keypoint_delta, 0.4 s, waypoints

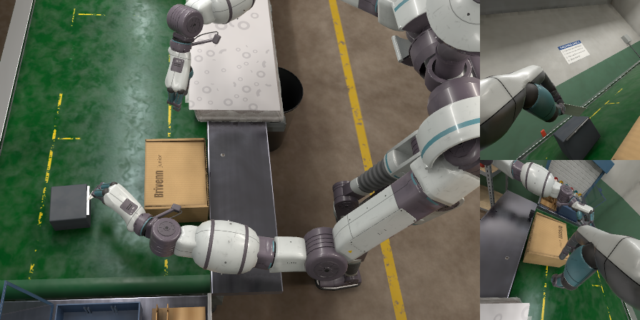R -84 1252 972, 1 100 3, -27 3 -96, 27, tips 21 25 153, 22 91 155, 8 55 93. L -300 1311 652, -69 61 40, 52 79 -32, 0, tips 22 -51 151, 25 -66 154, 9 -56 79. Base. Camera 1480, 7 85 52, 100 -8 0

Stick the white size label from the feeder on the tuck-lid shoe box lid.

R492524440495501484505500519t500514500i502487500m500500500 L597485532496492508497491506t506483494i504519492m500500500 B500500500
